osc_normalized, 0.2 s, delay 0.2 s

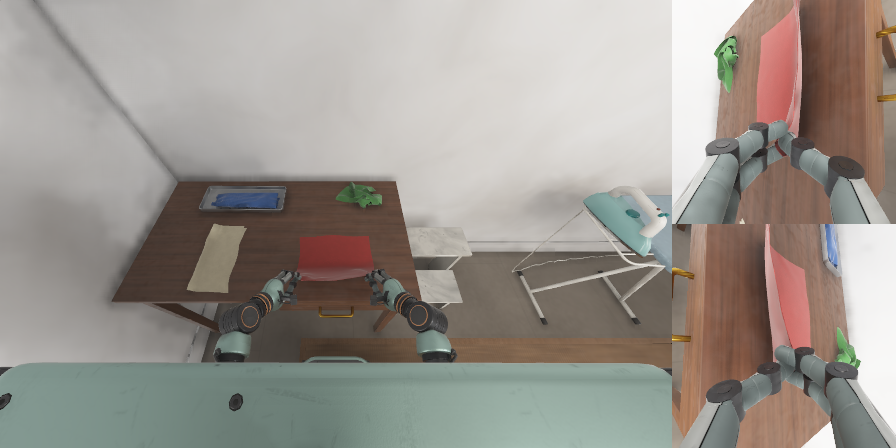R 397 -115 926, 66 43 -62, 68 0 73, 0, tips 0 1 143, 12 0 145, -12 7 146. L 397 136 925, 67 -37 -64, -69 0 -73, 0, tips 0 3 145, 12 -5 147, -12 -5 147. Base. Head 0 55. Camera 122 0 1633, 57 0 -82, 0 -100 0

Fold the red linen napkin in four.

[0.030, 0.000, 0.094, 0.006, 0.002, 0.013, 1.00, 0.000, 0.000, 0.000, 0.000, 0.000, 0.000, 0.000, 0.000, 0.000, 0.032, 0.000, 0.099, -0.007, 0.001, 0.000, 0.99, 0.000, 0.000, 0.000, 0.000, 0.000, 0.000, 0.000, 0.000, 0.000, 0.000, 0.000, 0.000, 0.000, 0.000]
